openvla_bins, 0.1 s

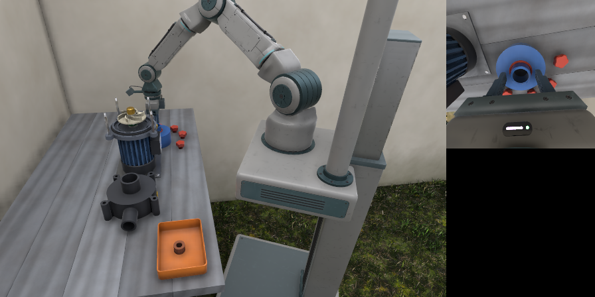R -282 -99 1216, -2 85 52, -10 -52 85, 62. Base. Camera 1401, 2 -85 -52

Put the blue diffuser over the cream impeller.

128 128 128 128 128 128 144 128 128 128
